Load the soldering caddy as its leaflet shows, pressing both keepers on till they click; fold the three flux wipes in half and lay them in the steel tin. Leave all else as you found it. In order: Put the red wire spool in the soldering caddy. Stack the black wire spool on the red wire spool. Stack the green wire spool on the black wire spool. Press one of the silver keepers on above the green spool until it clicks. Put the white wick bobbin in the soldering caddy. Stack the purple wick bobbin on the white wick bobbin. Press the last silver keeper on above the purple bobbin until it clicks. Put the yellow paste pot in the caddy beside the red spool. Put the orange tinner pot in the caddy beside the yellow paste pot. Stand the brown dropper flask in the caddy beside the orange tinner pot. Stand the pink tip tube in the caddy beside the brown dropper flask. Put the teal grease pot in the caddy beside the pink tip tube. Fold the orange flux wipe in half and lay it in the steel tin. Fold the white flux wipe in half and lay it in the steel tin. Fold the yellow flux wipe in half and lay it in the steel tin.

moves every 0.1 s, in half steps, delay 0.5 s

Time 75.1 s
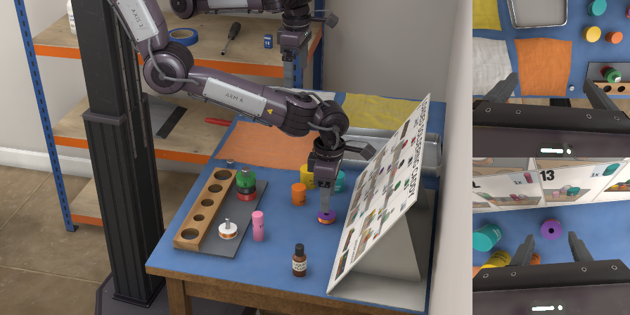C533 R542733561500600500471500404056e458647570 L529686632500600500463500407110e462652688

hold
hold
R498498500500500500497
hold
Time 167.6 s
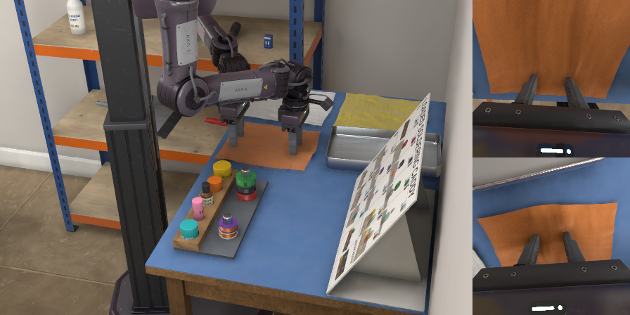C533 R530743638500600500467500406039e463668581 L490743652500600500467500406042e453659729

R498502498500500500495 L498504500500500500497
L498504500500500500497
R498502498500500500494 L498504500500500500494
hold
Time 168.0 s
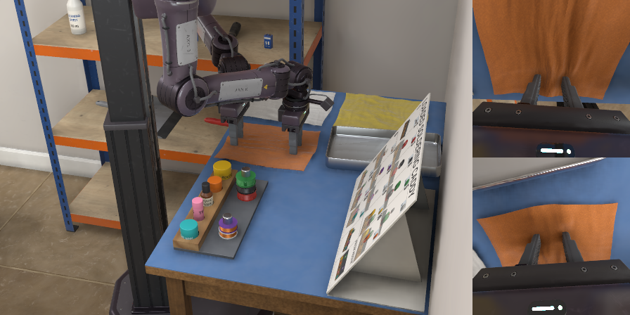C533 R530743638500600500467500406036e463668581 L490743652500600500467500406034e453659729

hold
hold
hold
hold
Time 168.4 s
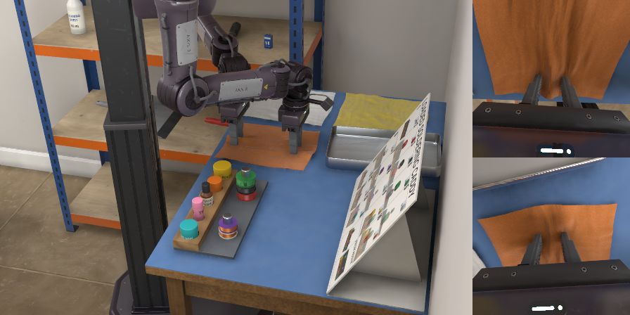C533 R530743638500600500466500406032e463668581 L490743652500600500467500406032e452659729

R498502498500500500495 L498504500500500500494
hold
hold
hold
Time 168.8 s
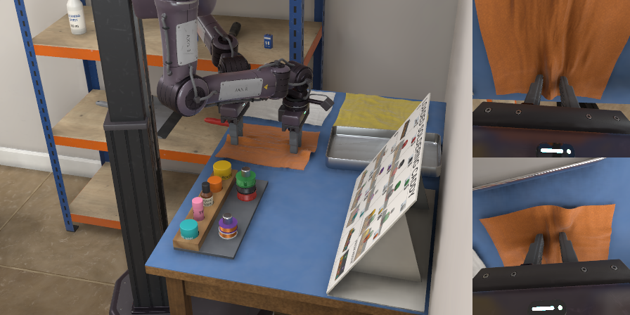C533 R530743638500600500466500406026e463668582 L490743652500600500467500406026e452659729

hold
hold
R498502498500500500495 L498504500500500500495
hold
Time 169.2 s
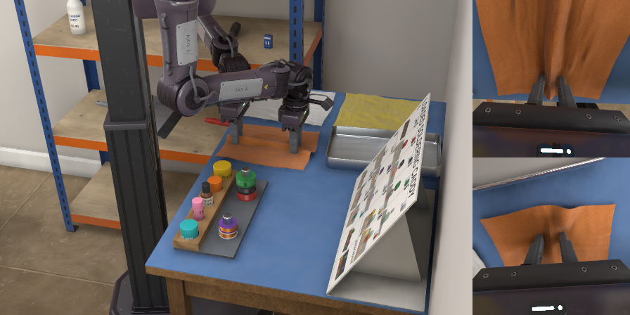C533 R530743638500600500466500406026e463668582 L490743652500600500467500406021e452659729

R496502498500500500497
hold
R498502498500500500497 L498504500500500500494
hold
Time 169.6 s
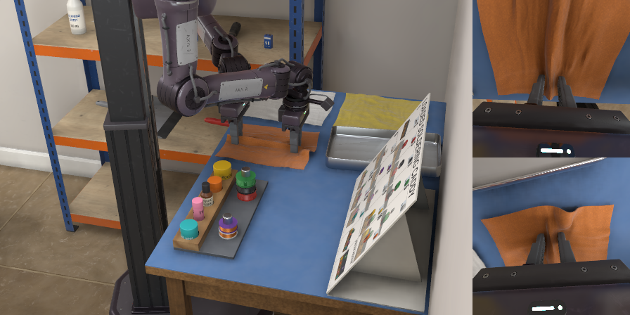C533 R530743638500600500466500406016e463668582 L490743652500600500467500406021e452659729

R498502498500500500497 L498504500500500500497
hold
R498502498500500500497 L498504502502500500497
hold
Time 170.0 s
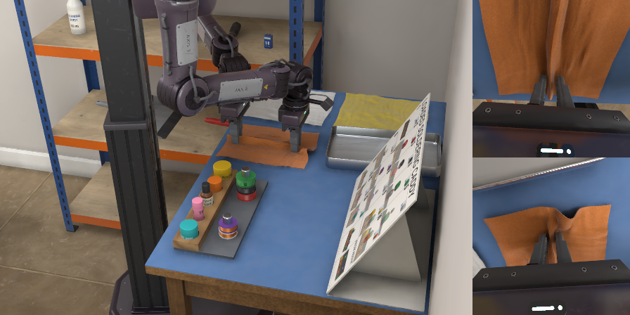C533 R530743638500600500466500406011e463668582 L490743652500600500467500406011e452659729

L498504500500500500500
hold
L498504500500500500497
hold
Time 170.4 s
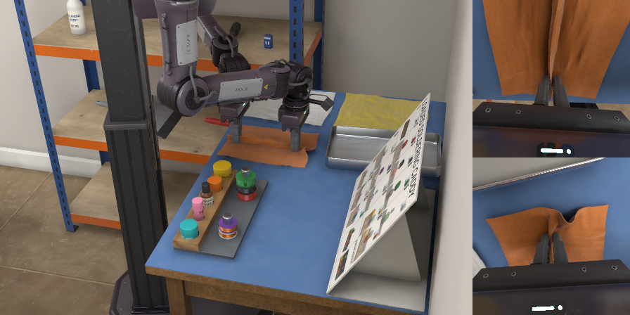C533 R530743638500600500466500406002e463668582 L490743652500600500467500406002e452659729

hold
R498498498 L498500500500500500504
R498494498 L498494500
R498482498 L498484500
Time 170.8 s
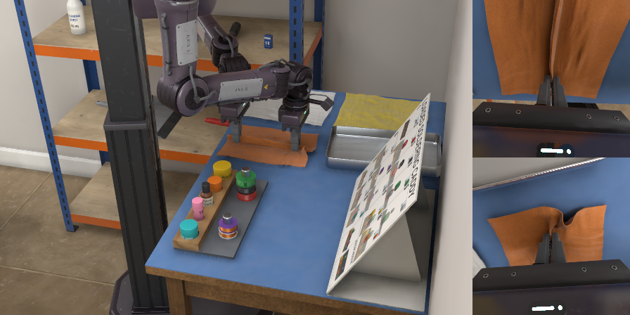C533 R530743638500600500466500406002e463668582 L490743652500600500467500406002e452659729

R496472498 L498474500
R496466498 L498466500
R498464500 L498462500
R498462500 L498462500
R498462500 L500464500
R500464500 L500464498
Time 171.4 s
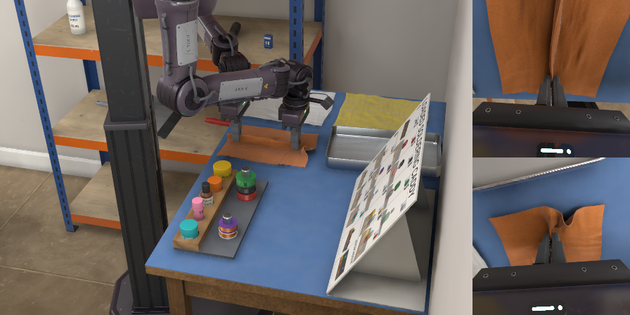C533 R530742638500600500466500406002e462668581 L490742652500600500467500406002e452659729

R502464500 L502464498
R506464500500498498500 L506464500500500498500
R508466500 L510466498
R512468499498500498500 L512468499
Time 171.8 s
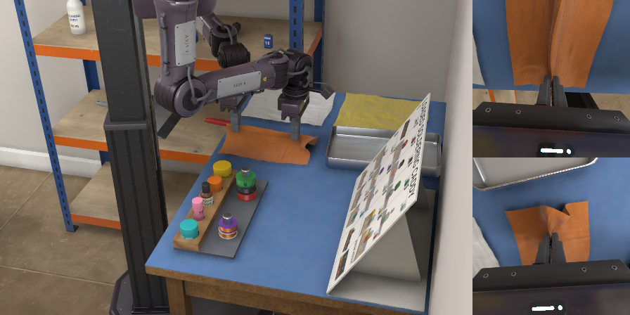C533 R530734638500600500466500406002e461668580 L490734652500600500467500406002e449658730

R516468499498500498500 L514468497500498498500
R518468499 L516468497500498496500
R520468501500498498500 L522470499
R522470501500498496500 L522470499500500498500
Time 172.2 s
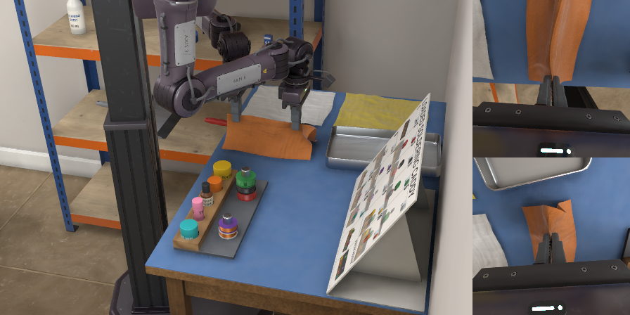C533 R531726638500600500467500406002e461668580 L491726652500600499467499406002e447657730

R524470499498500496500 L520472499500500496500
R520474499498500498500 L520474499
R518478501500500498500 L518476499500498498500
R512484499500500498500 L512482497498498498500
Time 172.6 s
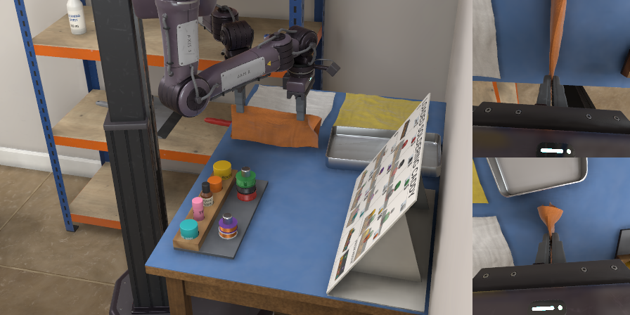C533 R534719638502600499467500405002e464668581 L494719652502600499468500405002e446658729

R506488500 L506490500
L502496500
hold
hold
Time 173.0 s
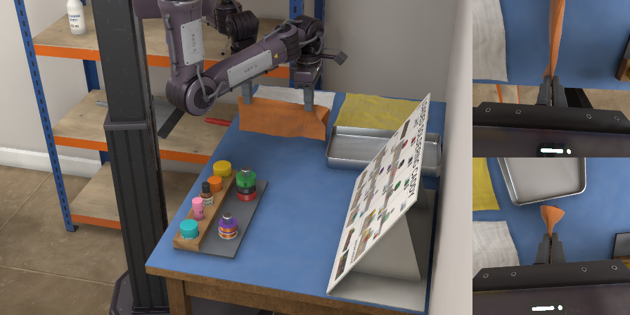C533 R539713639504600498468500405002e468668582 L499713652504600499468500405002e445659726

hold
hold
hold
hold
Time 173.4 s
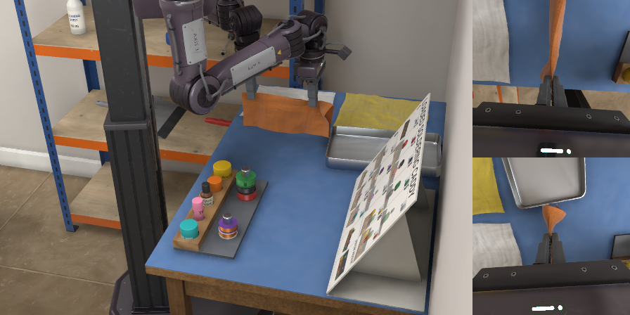C533 R541710639505600498468500405002e469668583 L502710652505600498468500405002e444659724

hold
hold
R502500498 L502500500
R508498498500498498500 L506500500
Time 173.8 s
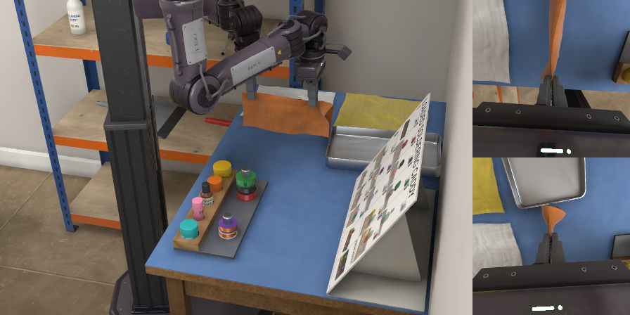C533 R541710639505600498468500405002e469668583 L502710652505600498468500405002e444659724

R516498499 L514498497
R524500499 L522498497500498498500
R532500500500500498500 L534498496500498496500
R540498500 L542500496
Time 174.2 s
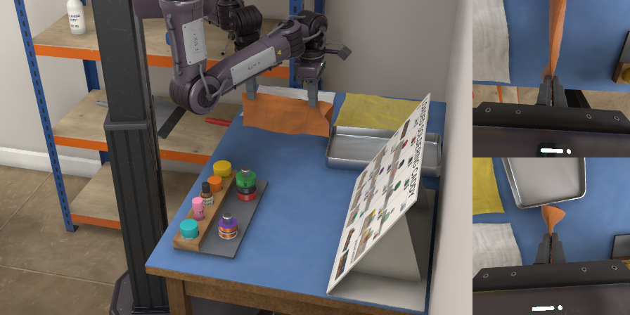C533 R541710639505600498468500405002e469668583 L502710652505600498468500405002e444659724

R546498500500498498500 L544500496500498498500
R548498498500496496500 L546498496500498496500
R548498498 L548498498500498496500
R546498500498498496500 L548498498
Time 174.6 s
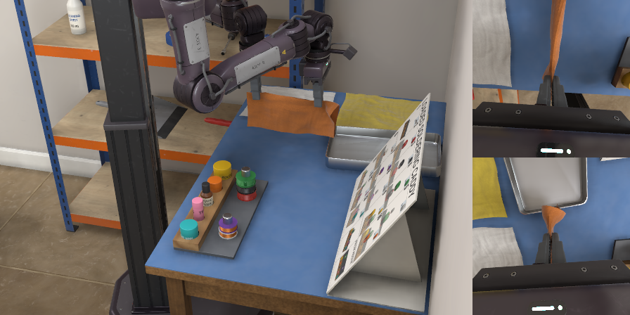C533 R546710639505600498469500405002e471668584 L506710652505600498469500405002e444660722

R548498500 L548498498500498498500
R548498500 L548498496498498496500
R548498500500498496500 L548498496498498496500
R548498498 L546500498500498496500
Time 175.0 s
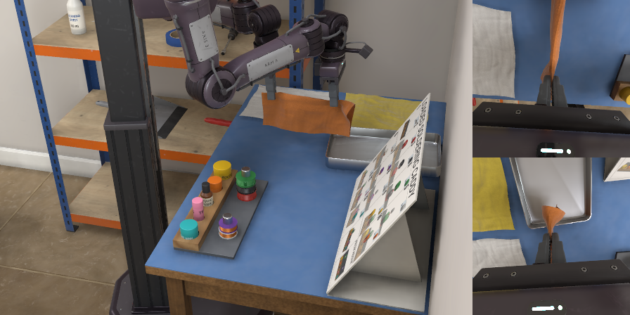C533 R556710638507600498471500404002e478667588 L516710651508600498470500405002e447663716

R548498498500498496500 L546500498500498496500
R546498500 L548498496
R548498500500498498500 L548498496500498498500
R548498498500498498500 L546498494500498496500
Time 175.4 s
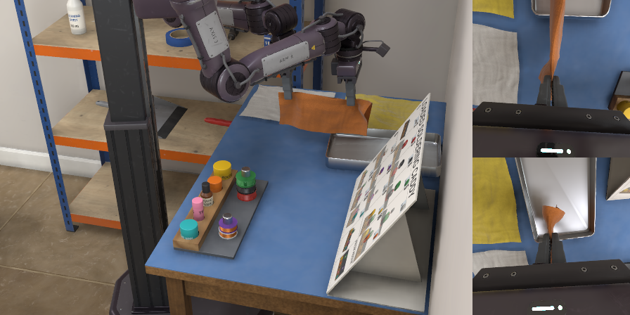C533 R568710639509600497471500404002e486665591 L527710650509600497471500404002e452666709

R548498498500498496500 L546500494500496496500
R548500496500498496500 L548500494
R548500496500496498500 L548500494500498498500
R546500496500496498500 L546500492498498498500
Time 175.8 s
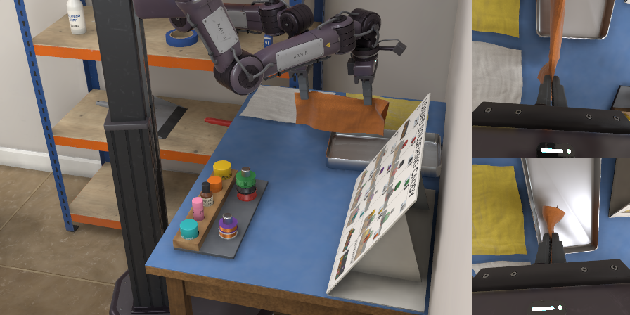C533 R579710638511599497473500404002e493662594 L538710650511599497473500404002e458667703

R546498496500498496500 L546500492498498496500
R546498496 L546498492500498496500
R546500496500498498500 L544500494500498498500
R542504496 L542506494500496498500
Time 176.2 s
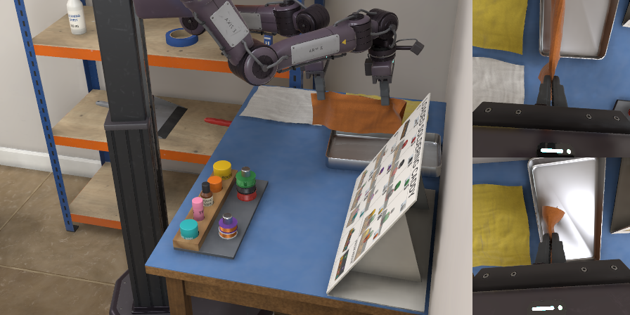C533 R590711638513599497474500403002e502658596 L549710649513599497475500403002e466668699

R532510496500498498500 L532512496
R522516499 L522518499
R510520502500498498500 L510522500
R502520500 L502520502
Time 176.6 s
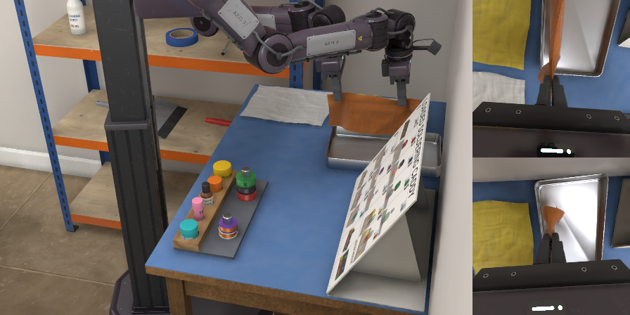C533 R601711637514599497476500403002e510652599 L560711647514599497476500403002e474667695

R498516498 L498516502
R496510500 L498510500
L498504500
hold
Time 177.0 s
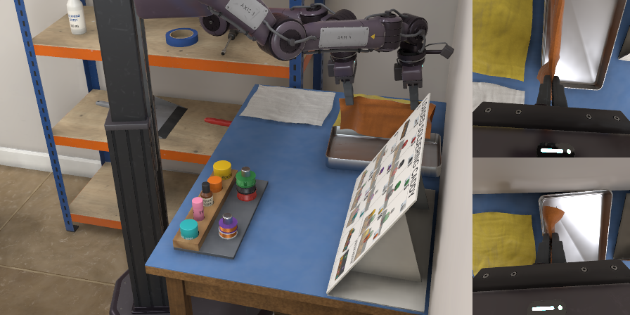C533 R608714637514599497477500403002e517645601 L567714646515599497477500403002e480666693

hold
hold
hold
hold
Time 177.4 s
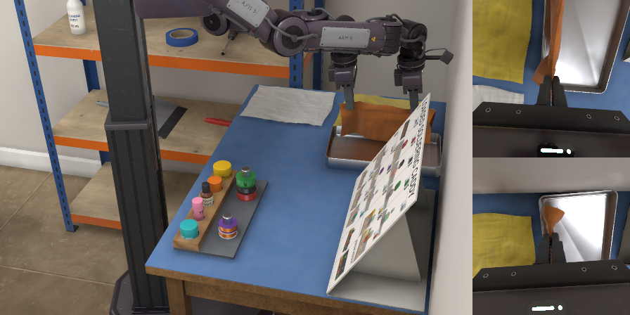C533 R608718637515599497478500402002e518644602 L567718646515599497477500403002e480666694

R496498498 L496498500
hold
R496496498
hold
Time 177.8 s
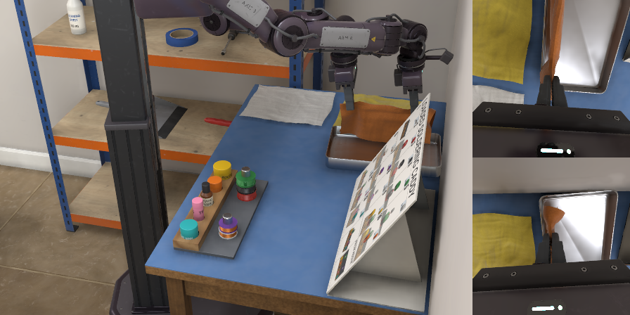C533 R608718637515599497478500403002e518644602 L567718646515599497477500403002e480666694

R496498498
hold
hold
hold
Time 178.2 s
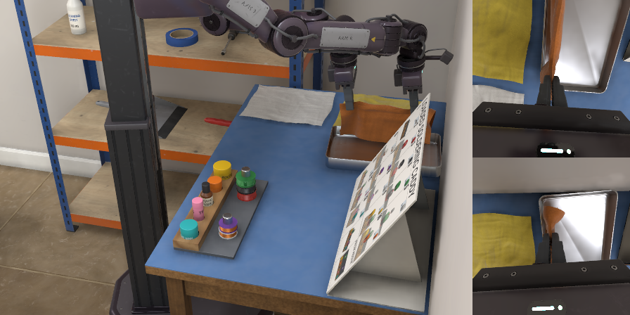C533 R608718637515599497478500403002e518644602 L567718646515599497477500403002e480666694

hold
hold
hold
hold
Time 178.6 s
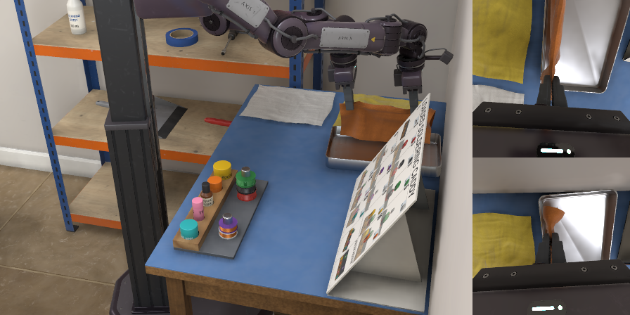C533 R608718637515599497478500403002e518644602 L567718646515599497477500403002e480666694

R498500498 L498502500
R496504498 L498504500
R496508498 L498508498
R496512496 L496514496
R496514492 L496518494
R493516488 L496518490
R493516484 L495516486
R493516480 L493514482
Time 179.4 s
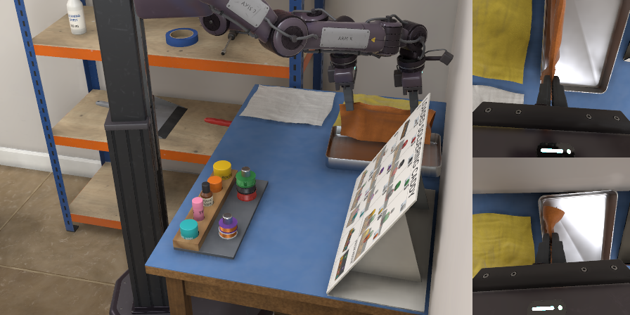C533 R608718637515599497478500403002e518644602 L567718646515599497477500403002e480666694

R491514480 L493514480
R491512480 L493514480
R493512480 L493514480
R493514480 L493516482
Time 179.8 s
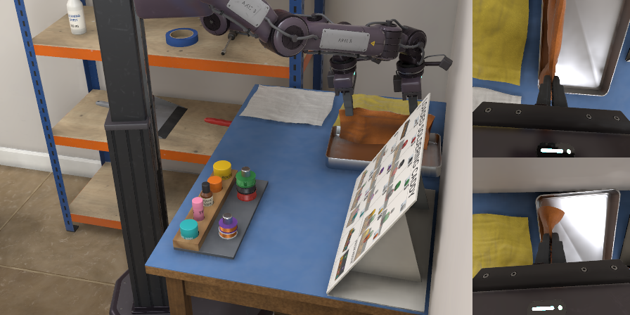C533 R607722635515599497478500403002e518644602 L566722645515599497477500403002e481666694

R491516480 L493516482
R491516482 L493516482
R493514482 L495514482
R493514482 L493514482
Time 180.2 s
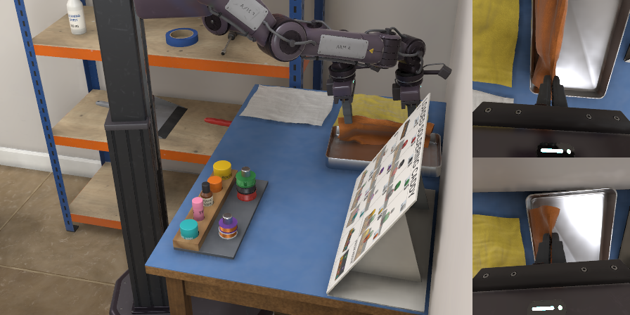C533 R606726631515599497478500403002e517646600 L565726641515599497477500403002e482666693

R491514482e508496490 L493516482
R491514480 L493516482
R493514480 L493516482e516496495
R491516482 L493516482
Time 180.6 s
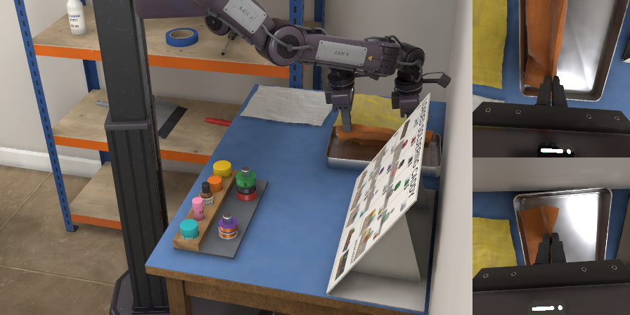C533 R605730627515599497478500403002e516647598 L564730637515599497478500403002e483666692

R493516482 L495516484
R493514482 L493514484
R491512482 L493514482
R491514482 L493514482
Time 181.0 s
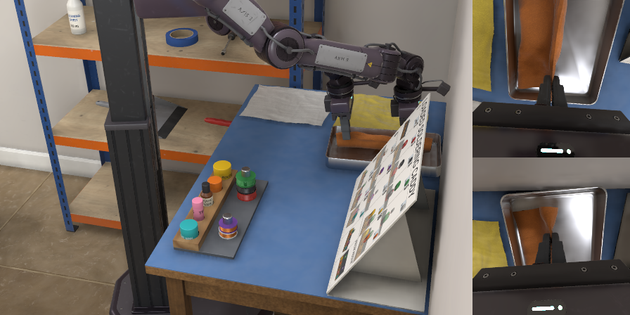C533 R604733623515599497478500403002e516648595 L563733633515599497477500403002e485665690

R493512484 L493512484
R495508486 L495510488
R494506490 L496508492
R496502494 L496504494
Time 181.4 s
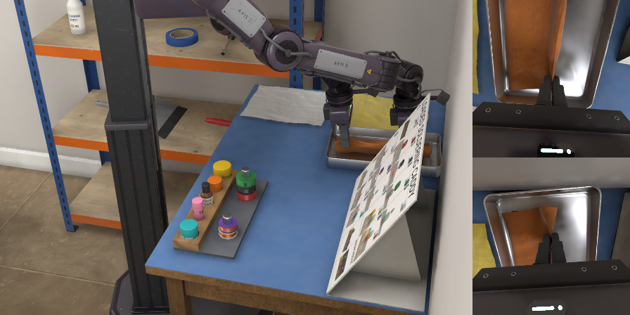C533 R603737619515599497478500403002e515649594 L562737629515599497477500403002e487664689

hold
hold
hold
hold
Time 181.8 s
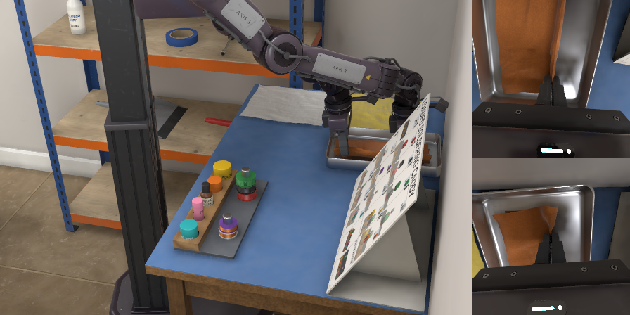C533 R602741616515599497478500403002e515650592 L562740626515599497477500403002e488664687

hold
L498498502
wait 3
R496496502500500500512 L498500502500500500512
hold
R496498500
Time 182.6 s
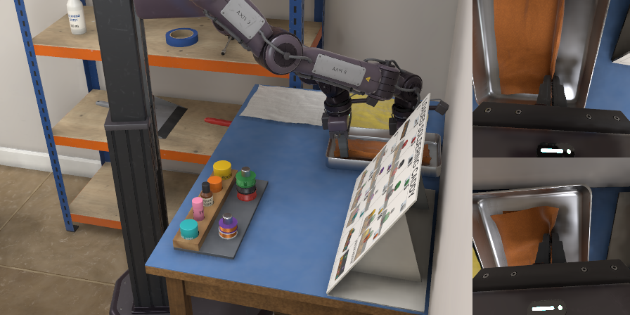C533 R602741615515599497478500403002e515650592 L561741625515599497477500403002e488664686

hold
hold
hold
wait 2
R496496496 L498496498
